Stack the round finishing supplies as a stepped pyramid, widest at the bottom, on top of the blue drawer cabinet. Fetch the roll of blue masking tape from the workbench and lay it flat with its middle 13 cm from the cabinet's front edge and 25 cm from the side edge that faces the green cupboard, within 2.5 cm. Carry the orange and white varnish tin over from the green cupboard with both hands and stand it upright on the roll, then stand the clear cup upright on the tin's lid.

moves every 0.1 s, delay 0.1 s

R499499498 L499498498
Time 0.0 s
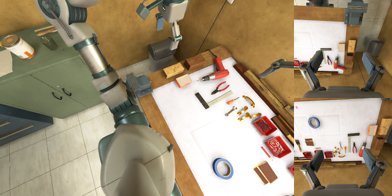C568 R584568284500600501457499590096e559541212 L510576340500600500456500590096e435547335 E565569

E510493
E534474
E567448
E598423
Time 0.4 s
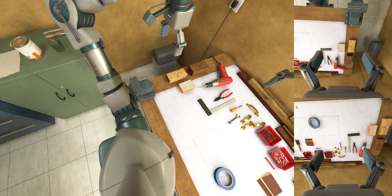C563 R589570271500600500469500595096e556543202 L523577336500600500467500595096e448549340 E572563

E619406
E626401
L499499499 E615410
E588431
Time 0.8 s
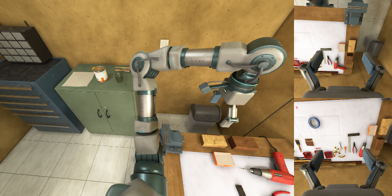C540 R593577212500600500521500598096e530550170 L570584301500600500520500598096e507556343 E601540

E553459
hold
hold
hold
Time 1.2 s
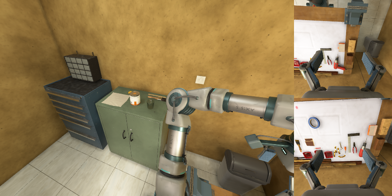C532 R588580193500600500539500592096e518553163 L582588285500600500538500593096e528559338 E612532

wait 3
E498500
E487502
E466506
E440511
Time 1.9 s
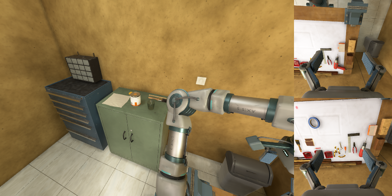C532 R589580195500600500537500593096e520553163 L580587287500600500536500593096e525559338 E610532

E412516
E387521
E365525
E348528
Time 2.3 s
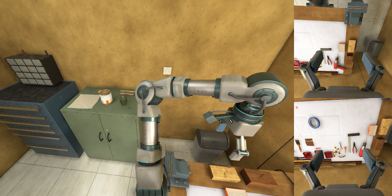C536 R595578234500600500499500600096e543552179 L551586316500600500497500600096e481557343 E588536

E335530
E329531
E328531
L500498498 E332531
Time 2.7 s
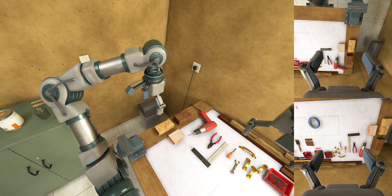C544 R566576300500600500433500574096e564549224 L480583333500600500432500574096e409555307 E548544

E343529
E359526
E381522
E406517
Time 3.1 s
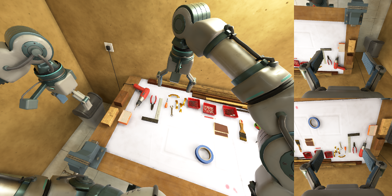C551 R506573332500600500401500516096e552546271 L418581303500600500401500515096e380552238 E509551

E434512
hold
hold
hold
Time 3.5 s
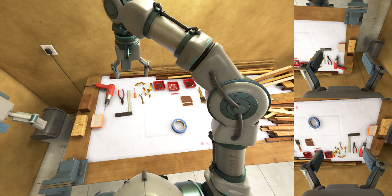C553 R478572332500600500401500488096e539546286 L401580280500600500401500487096e382551207 E493554

hold
hold
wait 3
R501499500501499500500
R500501503502498501500
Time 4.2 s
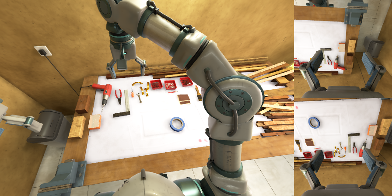C554 R477572332500600501401500486096e538545286 L401580279500600500401500486096e383551206 E492554

R499503507503496502500
R497505511505493503500
R496507515507490503500
R494508519508487504500e504509513
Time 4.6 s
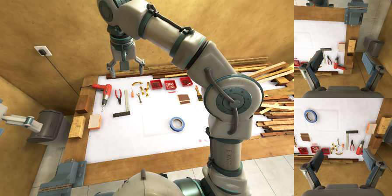C554 R475575337496600508403498476096e539546288 L401580279500600500401500486096e383551206 E492554

R492509522510485504500e505511516
R490509526513483505500e506511515
R487508528516480505500e508512515
R484506529518477506500e509513517
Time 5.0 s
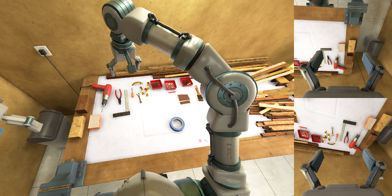C554 R470580348486596523413499451096e543551295 L401580279500600500401500486096e383551206 E492554

R482501530521475506500e511514517
R480497531525473506500e512517518
R478491530528471506500e514519519
R476484528532469506500e515520519
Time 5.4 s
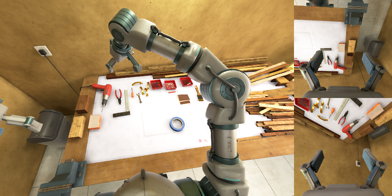C554 R461579362465582545438516423096e548558302 L401580279501600500401501486096e383551205 E492554

R475475524536469506500e517522518
R477466518541469506500e518525519
R480456512546470506500e520527519
R486448503550472506500e521529518
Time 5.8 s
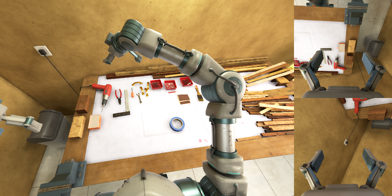C554 R450566371435546561473560425096e556567310 L401580279501600500401501486096e383551205 E492554

R495442495554475506500e522531517
R506440489557480506500e523532515
R517446485558486505500e524531512
R526457482558491504500e526530509
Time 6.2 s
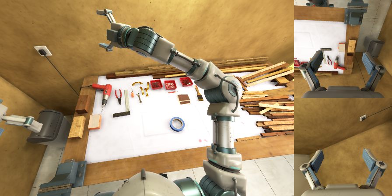C554 R451542368416492554483598488096e566580315 L401580279501600500401501486096e382551205 E492554

R531472480557495501500e529531506
R532490477555497498500
R531505473554497495500
R528521468552496492500
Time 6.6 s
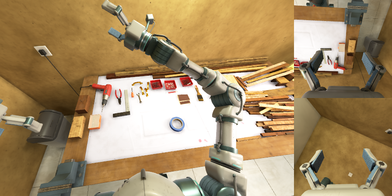C554 R464537358412461527486576563096e579592317 L401580279501600500401501486096e382552205 E492554

R526534464551496489500e530525495
R524548463551495486500e529526494
R523561464550494483500e527525492 Le501501503
R524572468547493480500e526524490
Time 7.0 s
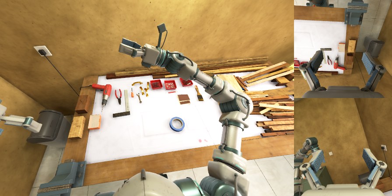C554 R474557343404472495490515598096e593602313 L401579278501600500401501486096e382551205 E492554

R527580472544492477500e525520488
R531587477541491475500e525519486
R536589483539490474500e522517486
R541590489535489472500e520516486
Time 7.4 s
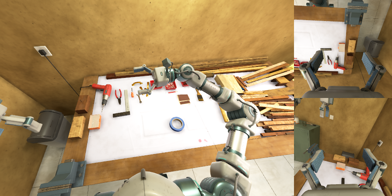C554 R487594334404515478474460588096e604611307 L400580279501600500401501486096e382552205 E492554

R547586494531489471500e519513485
R552581497528489470500e517511485
R555573499524489470500e516509485
R559567501521490470500e516508484
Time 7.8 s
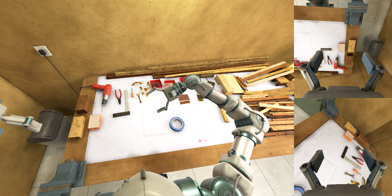C554 R508629333423561481441446560096e613617299 L400580279500600500401500486096e382552205 E492554

R560558503518491470500e513507486
R560549503515492471500e511505487
R558540502512492473500e511504487
R555531501509493475500e510504488
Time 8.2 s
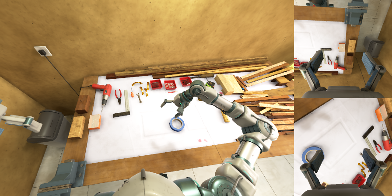C554 R533652334457590491416463540096e619620292 L400580279500600500401500486096e382552205 E492554

R550524500507495477500e508503490
R545519500506496480500e506503491
R540513499505496482500e504502493
R533509498503497485500e504501494
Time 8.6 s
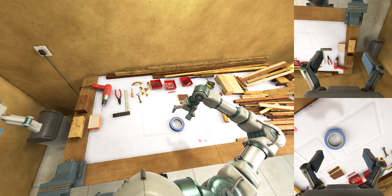C554 R553661334485599498406487531096e623621287 L400580279500600500401500486096e381552205 E492554

R526506498502498488500e503502496
R519504499502499491500
R513501499501500494500
R506499498500500497500
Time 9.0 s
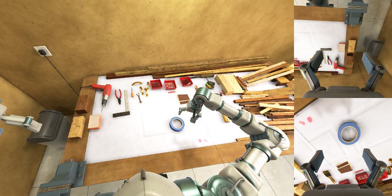C554 R562663334499600500404499529096e624621284 L400579279500600500401500485096e382551205 E492554

hold
R500499499
hold
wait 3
R499497498
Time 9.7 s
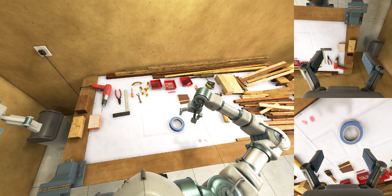C554 R563663334500600500404500529096e624621285 L400579279500600500401500486096e382551205 E492554

hold
hold
hold
R500518499500500499474 L494520494501495495492
R501538499 L488542488502490489500
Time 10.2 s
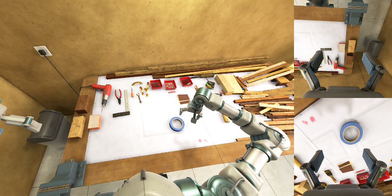C554 R562664334500600500404500529096e624622285 L400580279501600500401501485096e379554204 E492554

R499545499501500500500 L484550486502489487500e466545481
R499542499 L484549487502489487500e470548481
R500540499 L486548487502488488500e473552481
R500535499 L487548487501489488500e482548478
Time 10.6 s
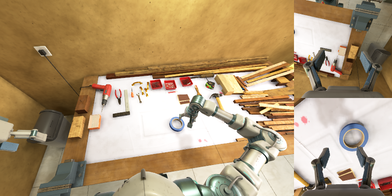C554 R563684334500600500404500529070e625627283 L394603274520598505407521468088e365577195 E492554

R500521499 L488548487501489488500e495535472
L488548487501489488500e506520468
L487548486501489488500
L487547487501488488500
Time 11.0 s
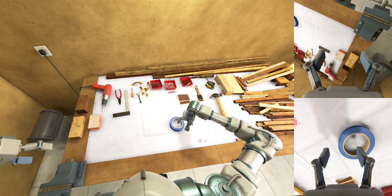C554 R563692334500600500404500529070e625629283 L388625269538592512420539455088e367588182 E492554

L492544493502488488500
L498539500501488488500
L506529508495488491500
L514518516489489494500
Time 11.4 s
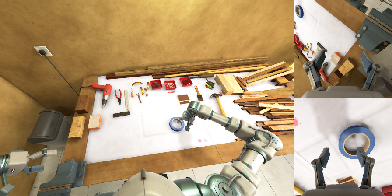C554 R563692334500600500404500529070e625629284 L386643268551583521438553442088e367591179 E492554

L522509524486490495500
L527504530486490495500
L530502533486489495500
L532500534486489495500
